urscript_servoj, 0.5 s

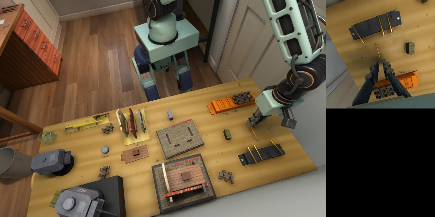R joints -16 45 -3 86 4 51 25, 567 141 48, -5 1 -100, -24 -97 0, 15. Torso joints 350. Base. Camera 677 -258 619, -49 15 -86, 42 90 -8
servoj([-0.2857, 0.7930, -0.0572, 1.4965, 0.0750, 0.8968, 0.4402])
rq_move(227)
set_torso([0.350])
set_base([0.000, 0.000, 0.0000])

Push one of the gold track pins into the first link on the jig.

servoj([-0.2786, 0.8234, -0.0556, 1.4797, 0.0787, 0.8785, 0.4368])
rq_move(207)
